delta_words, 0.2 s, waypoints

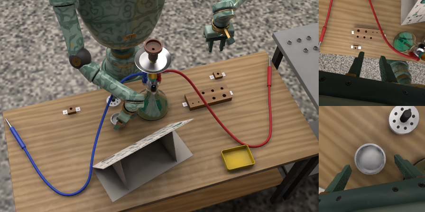R -127 1677 1022, -33 93 13, 40 1 92, 100. L 273 1307 1144, 1 100 1, -98 1 -18, 36. Base. Camera 1719, 3 84 55, 100 -3 0

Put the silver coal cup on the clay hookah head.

R left 11 down 15 away 3 tipaway 0 L left 1 B500500500
